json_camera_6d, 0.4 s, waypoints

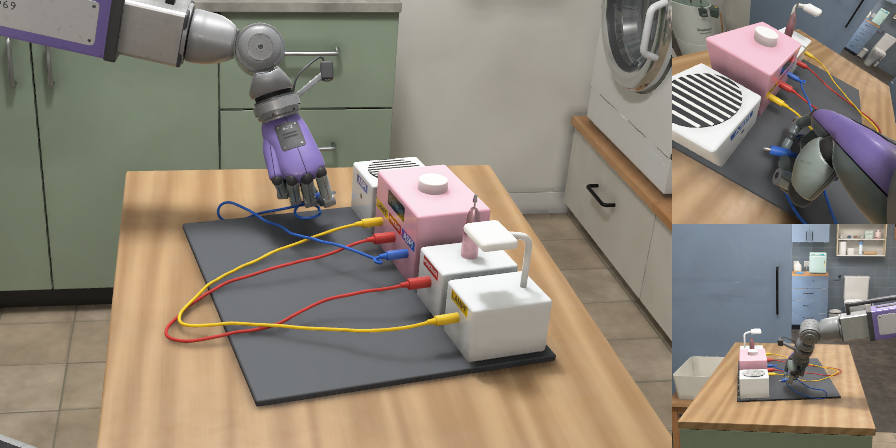R -29 -27 1485, 14 76 64, 30 58 -76, 0, tips 16 38 104, 22 58 104, 7 33 70, -8 28 64, -17 31 56. Base. Camera 675, 4 -90 -44
{"arm": {"position": [-0.029, -0.027, 1.485], "rotation": [0.942, -0.301, 0.147, 0.303, 0.581, -0.755], "gripper": 0.000, "thumb": [0.016, 0.038, 0.104], "index": [0.022, 0.058, 0.104], "middle": [0.007, 0.033, 0.070], "ring": [-0.008, 0.028, 0.064], "little": [-0.017, 0.031, 0.056]}, "base": [0.000, 0.000, 0.000]}

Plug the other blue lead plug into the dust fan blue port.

{"arm": {"position": [-0.028, -0.026, 1.486], "rotation": [0.946, -0.293, 0.138, 0.291, 0.585, -0.757], "gripper": 0.000, "thumb": [0.019, 0.043, 0.102], "index": [0.020, 0.053, 0.101], "middle": [0.007, 0.033, 0.069], "ring": [-0.008, 0.028, 0.063], "little": [-0.016, 0.031, 0.058]}, "base": [0.000, 0.000, 0.000]}
